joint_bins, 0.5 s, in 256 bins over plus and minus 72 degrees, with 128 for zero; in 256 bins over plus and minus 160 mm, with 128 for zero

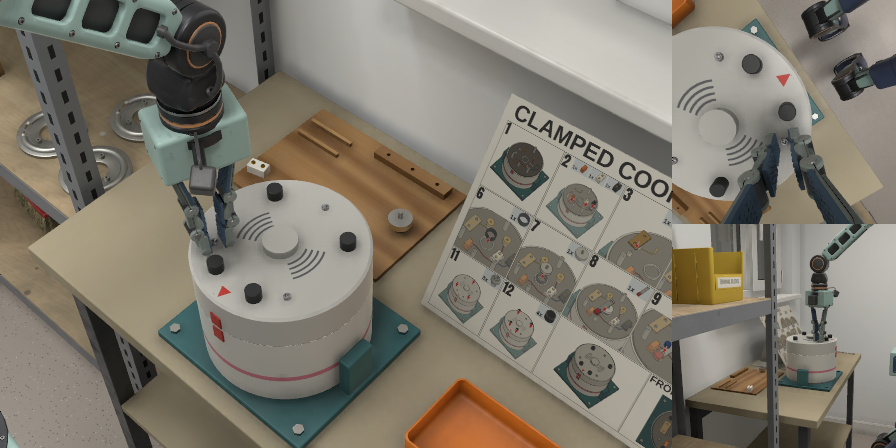R joints 13 9 21 124 -4 47 -65, 396 42 921, 0 0 -100, -97 24 0, 15. Torso joints 288. Base. Camera 43 -602 1754, 42 51 -75, 76 -65 -2

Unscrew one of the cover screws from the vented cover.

117 128 116 128 130 128 232 27 128 128 128 128
